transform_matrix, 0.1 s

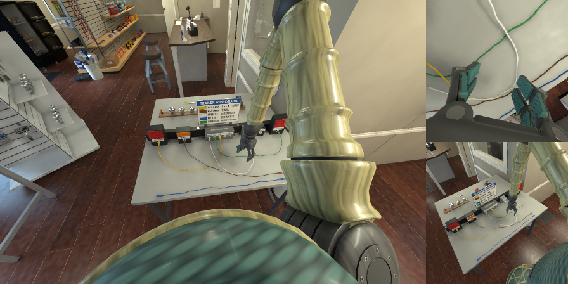R 553 -466 102, 1 0 -100, -98 -21 -1, 76. Base. Camera 122 -36 843, 61 -29 -74, -43 -90 0
matrix: 0.215 -0.977 0.006 0.553 -0.977 -0.215 -0.001 -0.466 0.002 -0.005 -1.000 0.102; gripper: 0.076
base: 0.000 0.000 0.000

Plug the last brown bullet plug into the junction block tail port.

matrix: 0.068 -0.998 0.001 0.510 -0.998 -0.068 -0.009 -0.510 0.009 0.000 -1.000 0.105
